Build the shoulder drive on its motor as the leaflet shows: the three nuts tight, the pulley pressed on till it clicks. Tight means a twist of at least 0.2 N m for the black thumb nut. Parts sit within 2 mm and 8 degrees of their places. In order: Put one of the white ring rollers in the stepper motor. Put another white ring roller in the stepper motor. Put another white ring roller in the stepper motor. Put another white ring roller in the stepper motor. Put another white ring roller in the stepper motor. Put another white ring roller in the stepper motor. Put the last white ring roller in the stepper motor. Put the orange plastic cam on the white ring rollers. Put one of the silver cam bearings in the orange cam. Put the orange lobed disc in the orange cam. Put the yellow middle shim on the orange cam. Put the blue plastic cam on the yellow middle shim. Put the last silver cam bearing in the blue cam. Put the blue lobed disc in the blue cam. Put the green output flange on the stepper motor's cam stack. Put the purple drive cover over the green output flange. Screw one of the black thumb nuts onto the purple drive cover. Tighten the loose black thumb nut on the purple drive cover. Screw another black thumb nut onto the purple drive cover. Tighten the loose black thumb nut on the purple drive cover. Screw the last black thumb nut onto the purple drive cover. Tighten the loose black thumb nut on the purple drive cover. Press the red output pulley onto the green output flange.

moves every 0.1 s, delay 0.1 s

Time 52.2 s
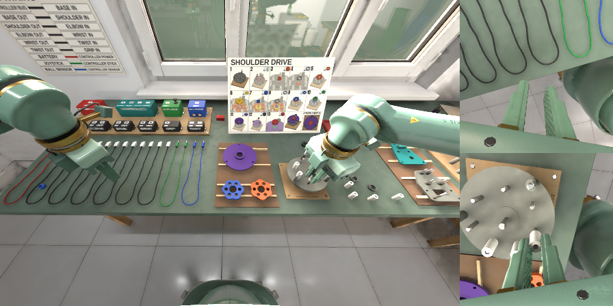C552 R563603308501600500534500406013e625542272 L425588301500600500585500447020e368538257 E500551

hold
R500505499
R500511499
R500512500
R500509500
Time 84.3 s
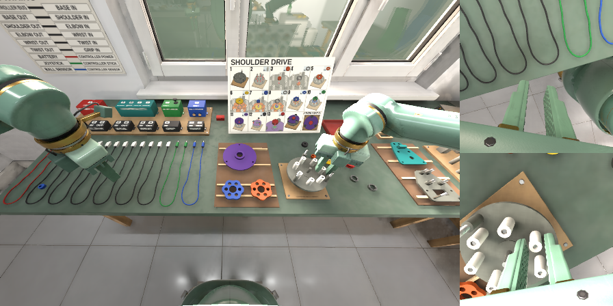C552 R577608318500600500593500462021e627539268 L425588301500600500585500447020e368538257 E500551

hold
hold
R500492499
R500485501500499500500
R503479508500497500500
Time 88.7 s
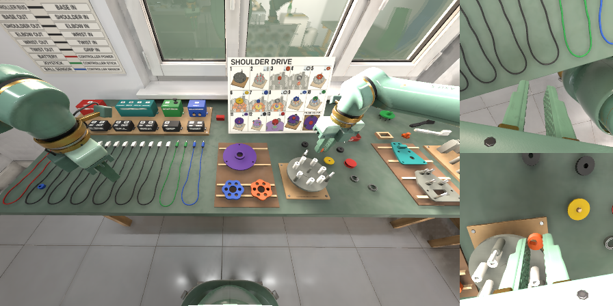C552 R577602331501600501599499517017e622534275 L425588301500600500585500447020e368537257 E500551

R478497467499483501500e503495495
R483499475500487500500
R489503485500492500500
R495506493
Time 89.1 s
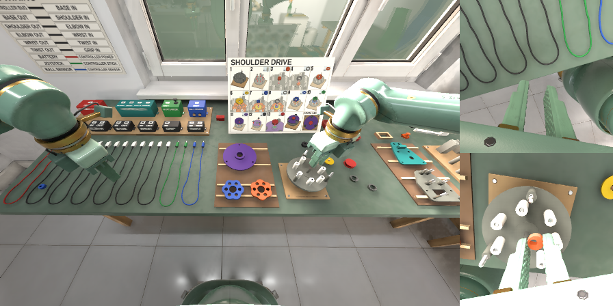C552 R568602319501600501592499539017e623533274 L425588301500600500585500447020e368538257 E500551

R499504497499499501500
R500501499
hold
hold
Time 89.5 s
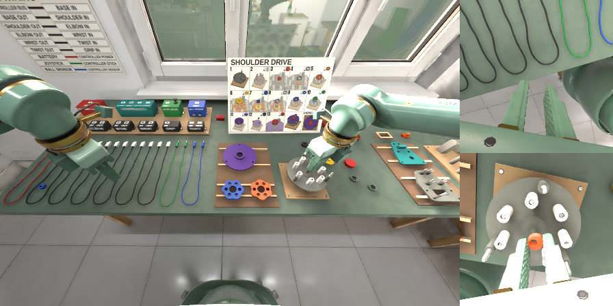C552 R568603318500600500591500541017e623534274 L425588301500600500585500447020e368538257 E500551

R500500500503500500500
R500500500506501502500
R499500500511503504500
R499500500515504505500
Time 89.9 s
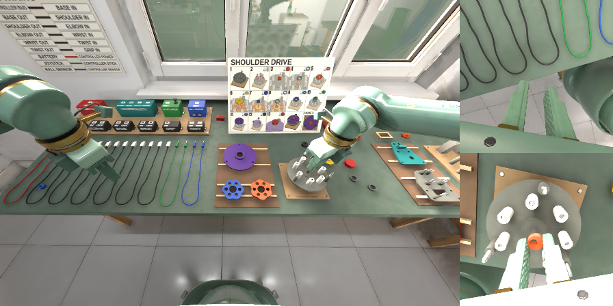C552 R567603318498600507592499540017e626535270 L425588301500600500585500447020e368538257 E500551

R499500500517504506500
R499500500517504506500
R500499500517504507500
R500499500516504507500
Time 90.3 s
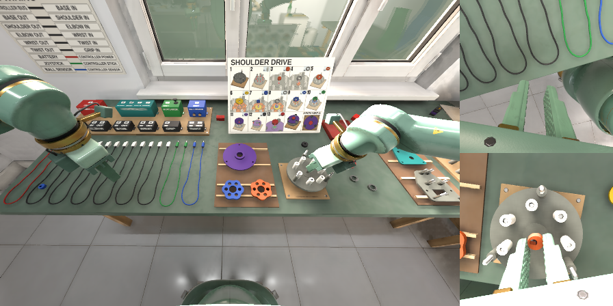C552 R567603318491594532594498533017e632539260 L425588301500600500585500447020e368538257 E500551

R499500499513503506500
R499502499510502504500
R500507499505501502500
R500511500
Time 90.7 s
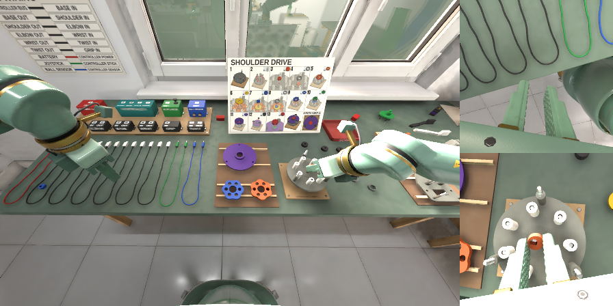C552 R567604318486587548596500530017e634541254 L425588301500600500585500447020e368538257 E500551

R500511499500500500505
R500508500
R500507499
hold
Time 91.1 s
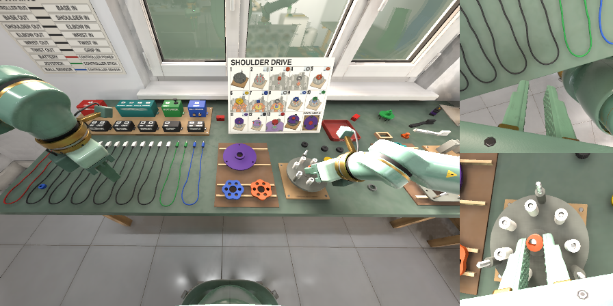C552 R567607318485586550596500529018e634543254 L425588301500600500585500447020e368538257 E500551

hold
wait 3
R501500499
R501498499
R500495500
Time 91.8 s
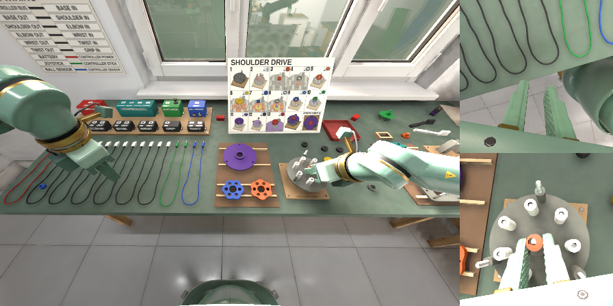C552 R567607318485586549596500529017e634543254 L425588301500600500585500447020e368538257 E500551

R500494500
hold
hold
hold
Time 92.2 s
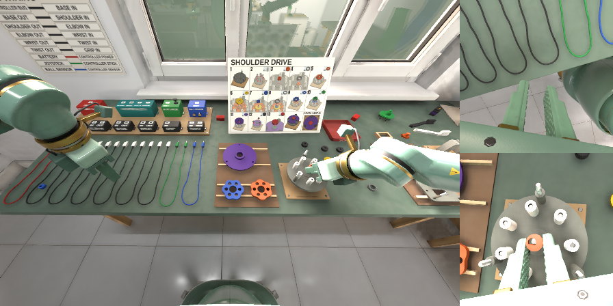C552 R567606318485586549596500529017e634542254 L425588301500600500585500447020e368538257 E500551

R500500500502500498500
R501501501504499497500
R501502501506499495500
R501503501507499494500e497501506
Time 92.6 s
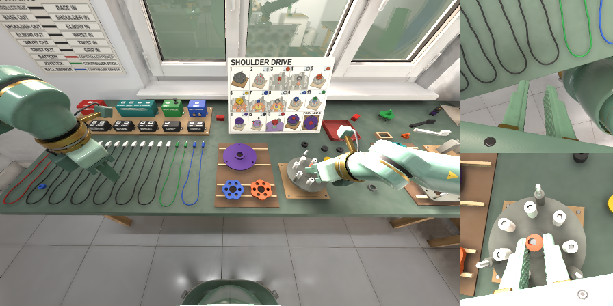C552 R567606319488584552595495530017e634543254 L425588301500600500585500447020e368538257 E500551

R500504501505499496500e497496507
R500504501503499498500e497492507
R501505500501500499500e497487508
R501507500e495487510
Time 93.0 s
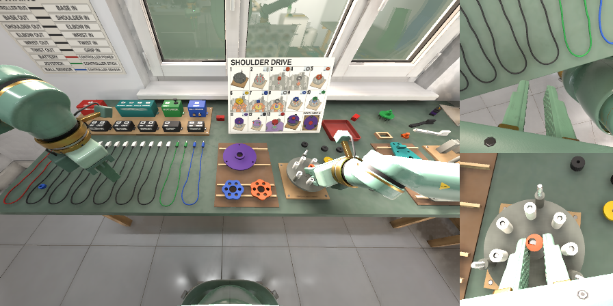C552 R567607319491581558594488531018e633539257 L425588301500600500585500447020e368538258 E500551

R502507500e497490507
Re498498503
hold
hold
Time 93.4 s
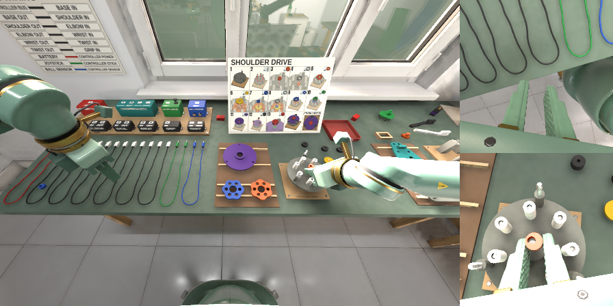C552 R567608319491581558594488531018e633537258 L425588301500600500585500447020e368538257 E500551

R501500499
R501497499
R500495499e500504498
R500495500
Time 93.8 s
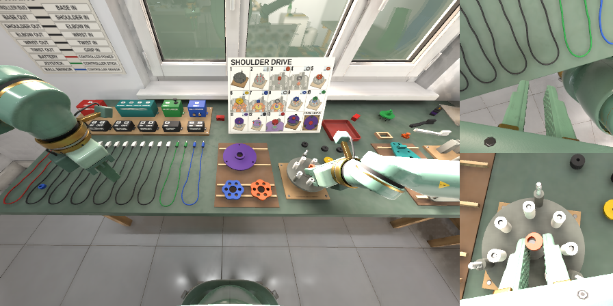C552 R567607319492582557594488531018e633537258 L425588301500600500585500447020e368538257 E500551

R500497500
hold
hold
hold
R500503499
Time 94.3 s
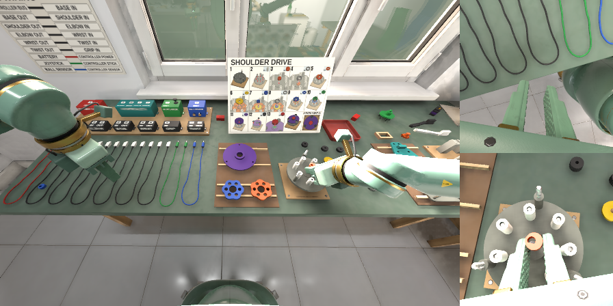C552 R567606319492581557595488530017e633538257 L425588301500600500585500447020e368538257 E500551

R501505499
R501505499
R501504500500500499500e498495505
R501503500
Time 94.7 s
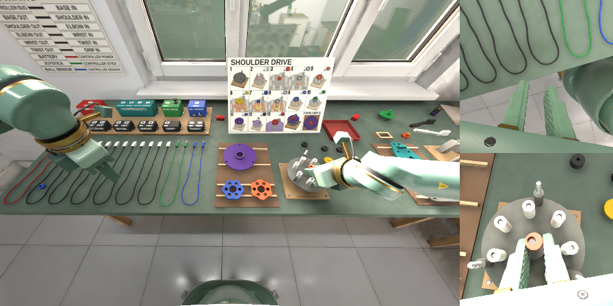C552 R567608319492581558594488531018e633537258 L425588301500600500585500447020e368538257 E500551

hold
R501503500499500500500
hold
hold
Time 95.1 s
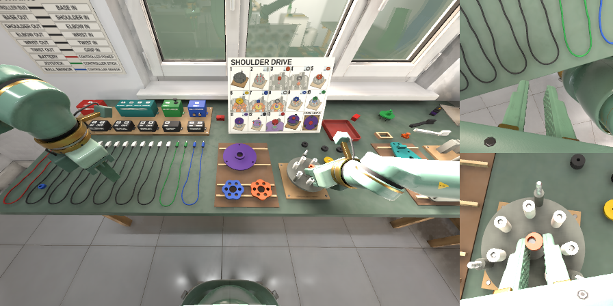C552 R567608319492581558594488531018e633537258 L425588301500600500585500447020e368538257 E500551

R500500499
R500498499
R500496499e501504497
R500494499
hold
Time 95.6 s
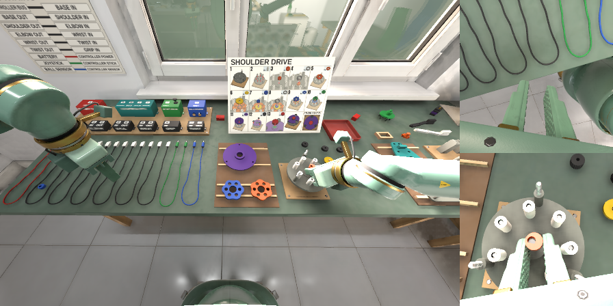C552 R567607319492582557594488531018e633538257 L425588301500600500585500447020e368538257 E500551

hold
hold
R500502499
R501504499
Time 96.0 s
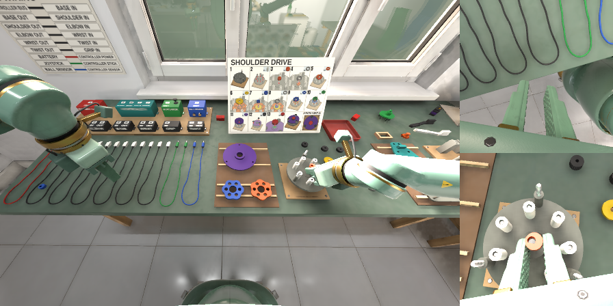C552 R567607319492582557594488531017e633538257 L425588301500600500585500447020e368538257 E500551

R501505500e498499503
R501504500e498495504
Re499497502
R501502499
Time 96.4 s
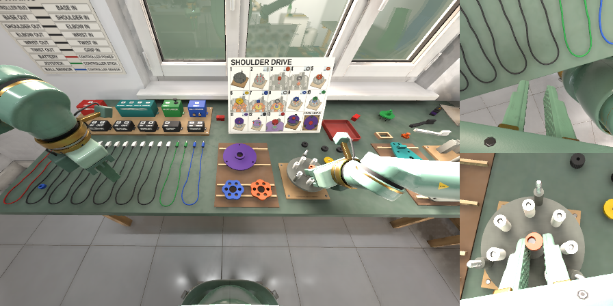C552 R568608319492581557594488531018e633537258 L425588301500600500585500447020e368537257 E500551

hold
hold
R501500499
R501497499
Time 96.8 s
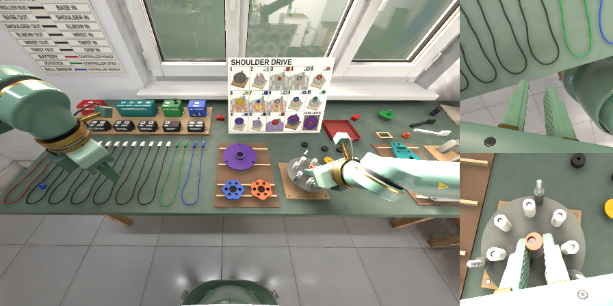C552 R567609318492582557594488531018e633537258 L425588301500600500585500447020e368538257 E500551

R500494499e501504497
R500494499
R500497500
hold
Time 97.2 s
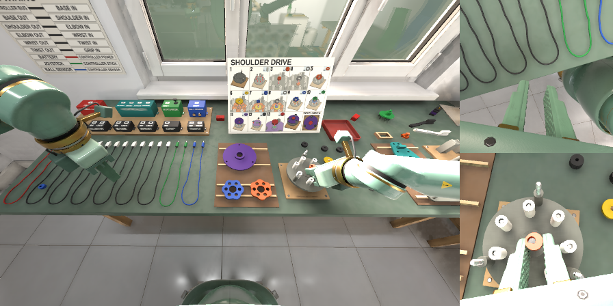C552 R567607318492582557594488531017e633538257 L425588301500600500585500447020e368538257 E500551

R500499500
hold
R500500499
R500502499
R499505499
R500505500e497497505
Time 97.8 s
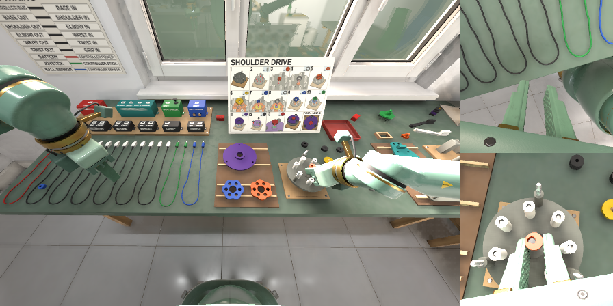C552 R567607318492582557594488531017e633538258 L425588301500600500585500447020e368538257 E500551

R500504500e498494505
R500502500
hold
hold
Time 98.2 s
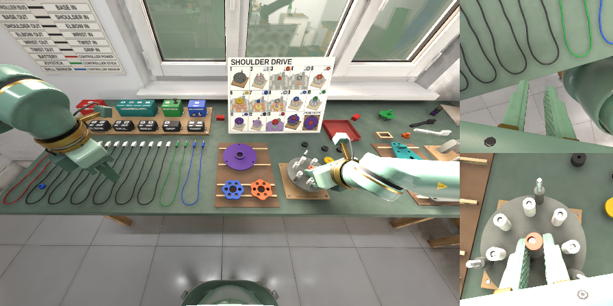C552 R567609318492582557594488531017e632537259 L425588301500600500585500447020e368537257 E500551

hold
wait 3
R500500500497500499500
R500500499494500499500
R500499499492501499500e498501504
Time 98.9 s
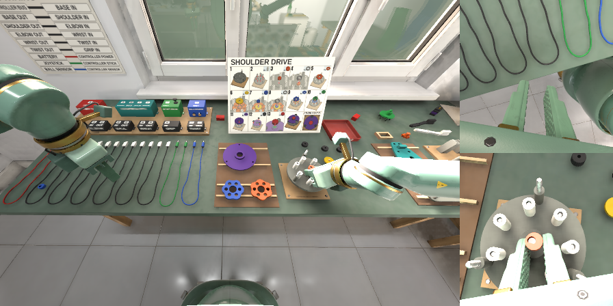C552 R567609318493584554594488531017e632536260 L425588301500600500585500447020e368537257 E500551

R500499498491501499500
R501500498490500499500
R501500498490500498500
R501500498489499498500
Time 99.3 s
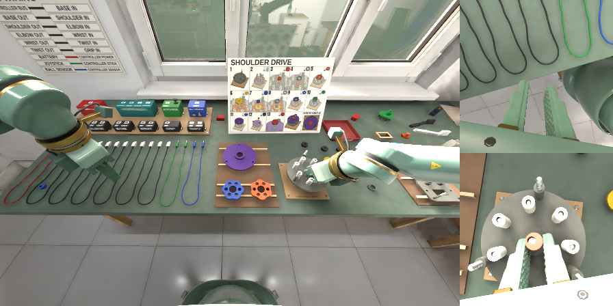C552 R567609318494590543594491532018e631536262 L425588301500600500585500447020e368538257 E500551

R501501498488497498500
R501501498488496498500
R501502498488497498500
R501502498488497497500e488491516
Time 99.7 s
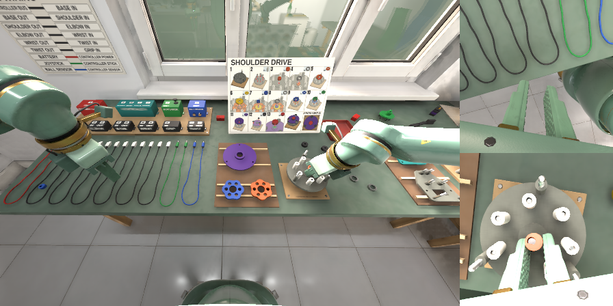C552 R568609317495597524592495538018e627532268 L425588301500600500585500447020e368538257 E500551

R501502498488497497500
R500502498489497497500
R500502499491497498500
R500502499493497498500
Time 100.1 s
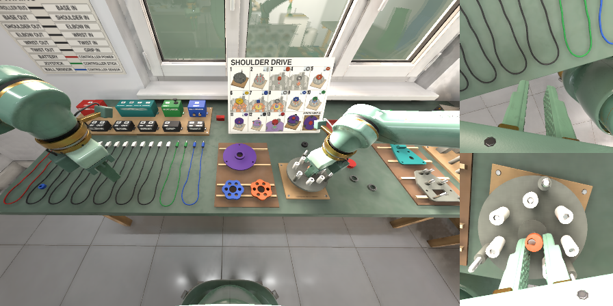C552 R568610317499600506590499543018e623529274 L425588301500600500585500447020e368538257 E500551

R500501499495498498500
hold
hold
R500502500
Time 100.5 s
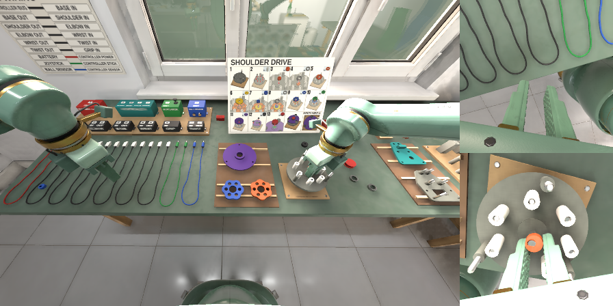C552 R568610316500600500590500545017e621529276 L425588301500600500585500447020e368538257 E500551

R500503500500500500515
R500503500500500500507
hold
hold
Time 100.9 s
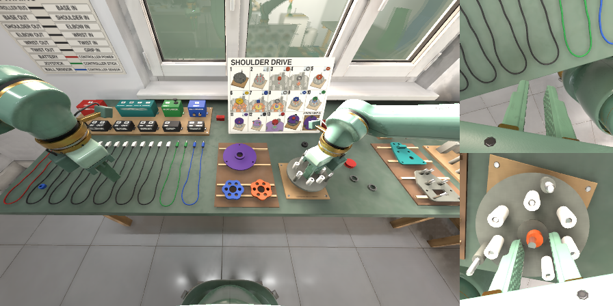C552 R568611316500600500590500545024e621529276 L425588301500600500585500447020e368538257 E500551

hold
hold
R500493500
R500484500
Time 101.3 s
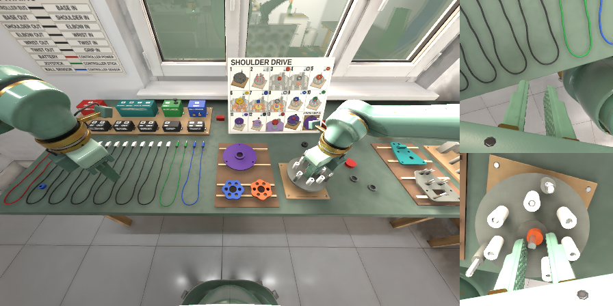C552 R568611316500600500590500545024e621529276 L425588301500600500585500447020e368538257 E500551

R500471499
R501460500
R506461500
R514471500499500500513
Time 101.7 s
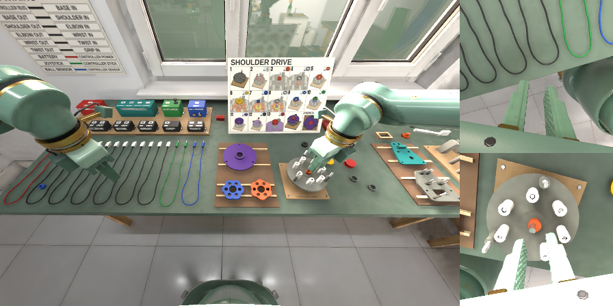C552 R568597317500600500590500545024e623523272 L425588301500600500585500447020e368538257 E500551

R528492501
R539512502
R544521502
R544522502
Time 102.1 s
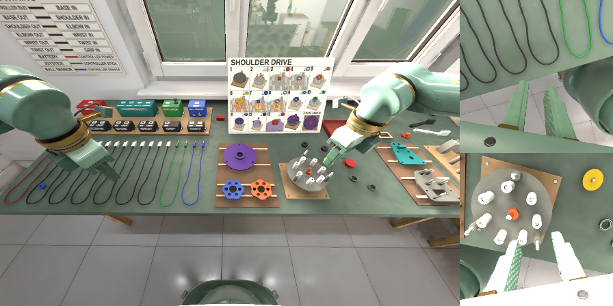C552 R582596317500600499590500545037e629526263 L425588301500600500585500447020e368538257 E500551

R543522502
R543522502
R542521502
R540520501501500500500e507515486
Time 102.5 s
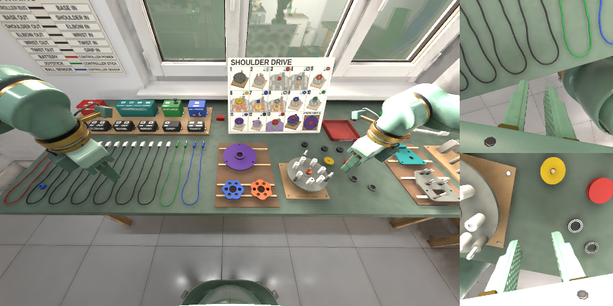C552 R601606318500600499590500544037e633531256 L425588301500600500585500447020e368538257 E500551

R532519501e505514490
R522518501
R511514501
R503509500
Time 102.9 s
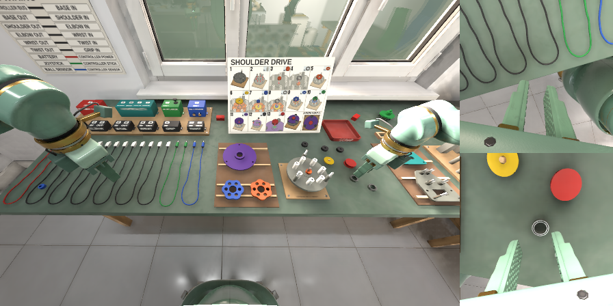C552 R614614318500600500590500544037e634536254 L425588301500600500585500447020e368537257 E500551

R500504499
hold
hold
hold
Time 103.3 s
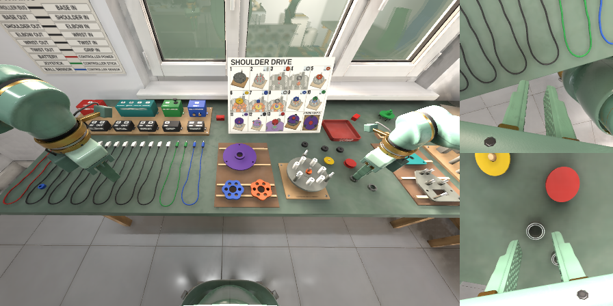C552 R614616318500600500590500545037e634536254 L425588301500600500585500447020e368538257 E500551

R500504500
R500510500
R500514499
R500515499
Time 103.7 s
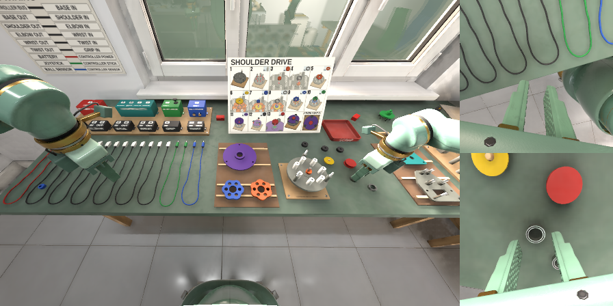C552 R614620318500600500590500545037e634537255 L425588301500600500585500447020e368538257 E500551

R500511499
R500506499
R500503500
R500502500
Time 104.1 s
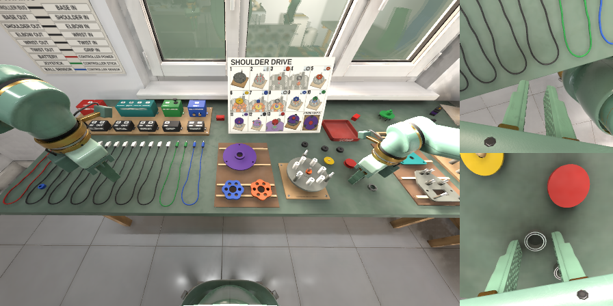C552 R614624318500600500590500545037e634538256 L425588301500600500585500447020e368538257 E500551

hold
hold
R500500499500500500463
hold
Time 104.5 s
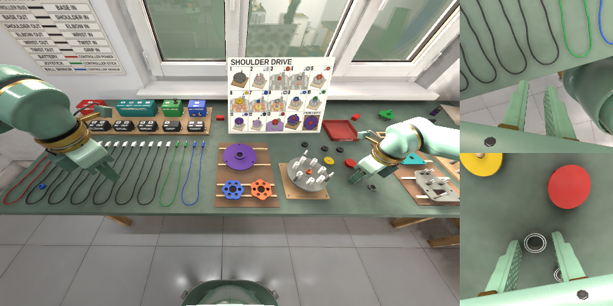C552 R614624318500600500589500545024e634538256 L425588301500600500585500447020e368538257 E500551

hold
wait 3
R500492500
R499482500
R498468500500499500500
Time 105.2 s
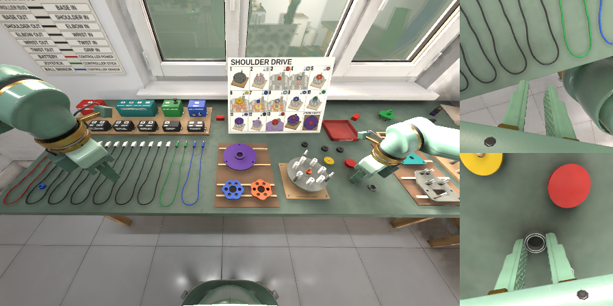C552 R614622318500600500590500544024e634537255 L425588301500600500585500447020e368538257 E500551

R493458499500498500500
R478462499499494500500
R463472499499490500500
R453479500500488500500
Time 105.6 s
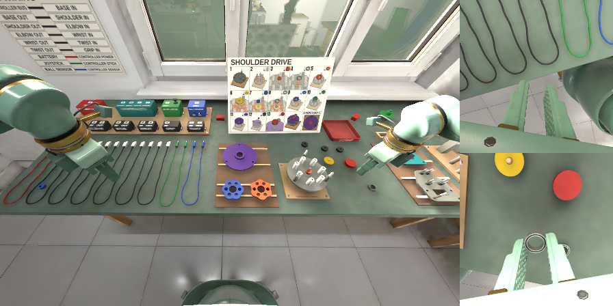C552 R608607318500600500586500550024e634533254 L425588301500600500585500447020e368538257 E500551

R450482499500487500500e489487522
R450483498500486500500
R450484498499486501500
R450486499499487501500
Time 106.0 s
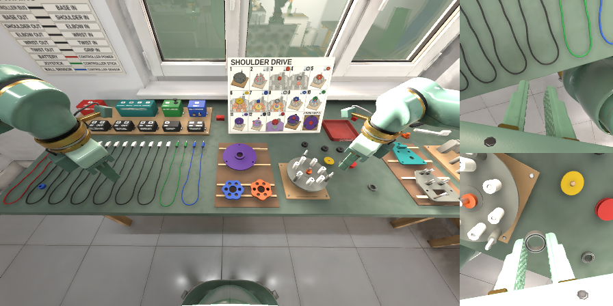C552 R586599318501600500575499567024e629528264 L425588301500600500585500447020e368538257 E500551

R453490499500488501500
R467504499500491501500
R482518499500495501500
R493520499
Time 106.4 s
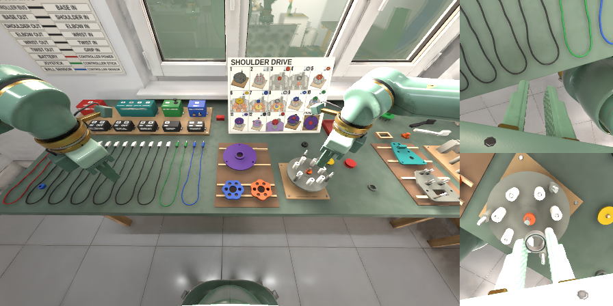C552 R569598318500600499563500578024e623527274 L425588301500600500585500447020e368538257 E500551

R498513499
R500506500
hold
hold
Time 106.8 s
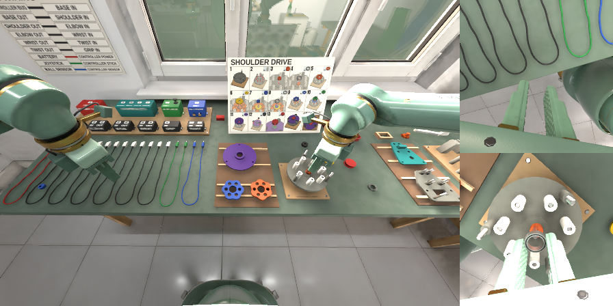C552 R568603318500600500563500578024e622529275 L425588301500600500585500447020e368538257 E500551

R500499499
R500499499500500499500
R500499500499500497500
R499500500496500495500
R499500500493500492500
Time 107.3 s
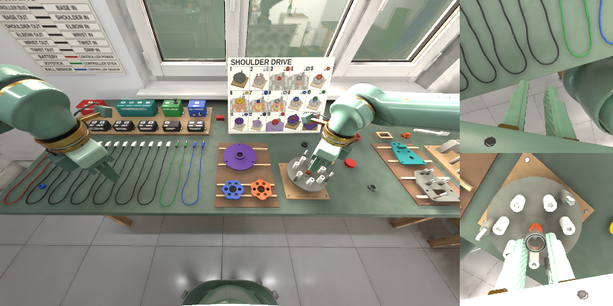C552 R568603318503600498563500578024e620528277 L425588301500600500585500447020e368538257 E500551

R499501500492500489500
R499502500493500490500
R500504500494500492500e482494515
R500507500
